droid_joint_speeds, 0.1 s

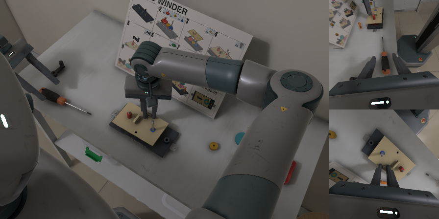R joints 86 6 -101 105 -97 80 69, 470 85 50, 0 0 -100, -53 85 0, 17. L joints 81 98 -110 117 -52 51 91, 357 413 60, 10 -69 -72, -99 -15 0, 62. Torso joints 674. Base. Camera 79 -203 850, 46 27 -85, 55 -84 3

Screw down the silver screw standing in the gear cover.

[0.12, -0.03, -0.13, 0.00, 0.08, -0.14, -2.04, 0.87, 0.00, 0.00, 0.00, 0.00, 0.00, 0.00, 0.00, 0.51, 0.001, 0.000, 0.000, 0.00]
